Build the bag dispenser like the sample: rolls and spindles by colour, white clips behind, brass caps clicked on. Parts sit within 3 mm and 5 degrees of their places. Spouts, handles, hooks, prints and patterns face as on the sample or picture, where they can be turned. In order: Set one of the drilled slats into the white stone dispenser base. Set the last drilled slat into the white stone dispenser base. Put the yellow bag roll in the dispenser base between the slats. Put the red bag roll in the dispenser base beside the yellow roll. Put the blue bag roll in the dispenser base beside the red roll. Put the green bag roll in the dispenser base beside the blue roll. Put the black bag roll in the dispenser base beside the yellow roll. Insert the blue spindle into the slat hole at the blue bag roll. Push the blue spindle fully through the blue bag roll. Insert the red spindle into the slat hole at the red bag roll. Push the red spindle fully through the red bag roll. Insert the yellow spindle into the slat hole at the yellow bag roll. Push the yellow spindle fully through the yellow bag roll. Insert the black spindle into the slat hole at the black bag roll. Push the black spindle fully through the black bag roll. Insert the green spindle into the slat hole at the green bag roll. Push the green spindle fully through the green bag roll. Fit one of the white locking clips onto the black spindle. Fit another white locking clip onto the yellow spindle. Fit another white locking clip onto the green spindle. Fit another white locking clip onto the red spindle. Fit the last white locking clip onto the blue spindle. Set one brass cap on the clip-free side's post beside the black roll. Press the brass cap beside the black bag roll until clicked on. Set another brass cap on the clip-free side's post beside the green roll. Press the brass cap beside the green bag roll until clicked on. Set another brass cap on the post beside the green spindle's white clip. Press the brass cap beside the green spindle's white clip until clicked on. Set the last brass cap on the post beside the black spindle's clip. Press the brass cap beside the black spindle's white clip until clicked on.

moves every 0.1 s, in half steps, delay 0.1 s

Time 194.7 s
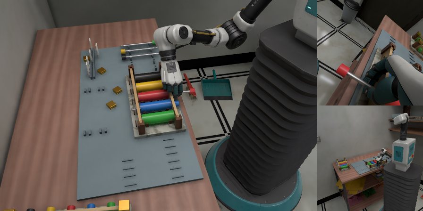C546 R516684448505600501518500402004t515537624i524556625m506556625r490543556l478542551e577652502

hold
hold
R501498498t501511497i498493498m500495498
Rt500504499i499498499m500498499
Rt500499500i500501500m500501500
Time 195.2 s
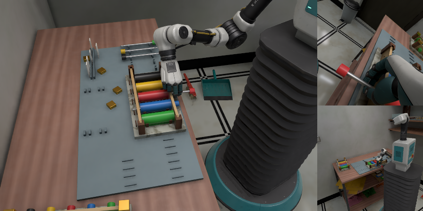C546 R516684448504600501518500402005t515536624i523556625m506556625r490543556l478542551e578652502

R503498500t500497500i501504500m500503500
Rm500504500
hold
hold
hold
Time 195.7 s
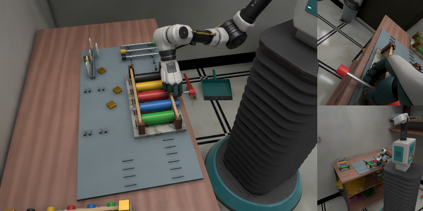C546 R516684448504600501518500402013t514533624i524560625m506560625r490543556l478542551e578652502

hold
hold
R504498498
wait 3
R509478502
R522456505
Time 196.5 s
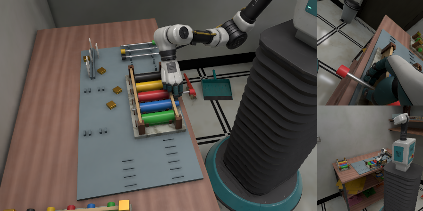C546 R517683448504600501518500402013t514533624i524560625m506560625r490543556l478542551e578652502

R549444516500500503500r500499502l500499501
R576448525499500504500m500501500r500500504l501498505
R590464530499500504500i499501500r500499504l500499503
R587486527499500504500t500499500r500498506l501498505
R568520522500500503500r500498505l500499504
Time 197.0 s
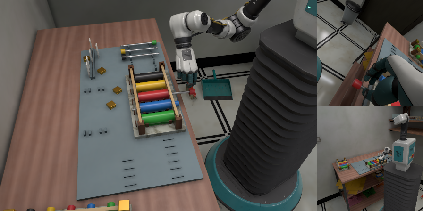C546 R536674455500600500518500402014t515533624i523561625m506561625r490541562l478540556e588652518

R548548515r500499504l501499504
R526560507r500500502
R510556501r500500502
R494530498l500500501
R483506496
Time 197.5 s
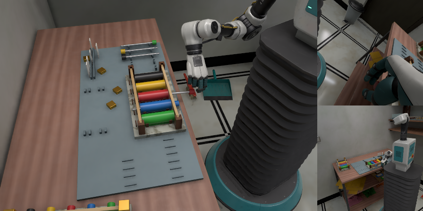C546 R540686456500600500518500402014t514532624i523561625m506561625r490540566l479539559e598655520

R472488492
R471486491
R470486492
R472490492
R470496492
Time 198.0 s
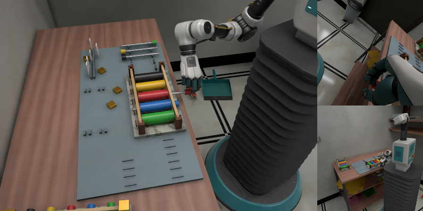C546 R533684455500600500518500402014t514532624i523561625m506561625r490540566l479539560e591654517

R465502491
R470502492
R477498493
R484498494
R485498495
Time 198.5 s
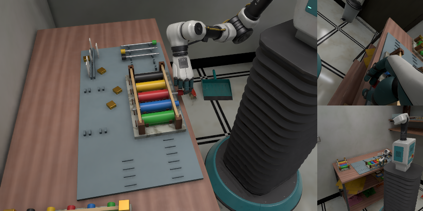C546 R526684454500600500518500402014t514532624i523561625m506561625r490540566l479539560e586653513

R490498497
hold
hold
hold
R488496495
R474496493
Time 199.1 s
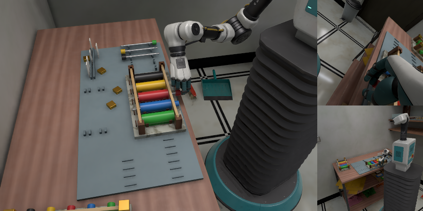C546 R524684453500600500518500402014t514532624i523561625m506561625r490540566l479539560e584653511

R468498491
R474498493
hold
hold
R498496499
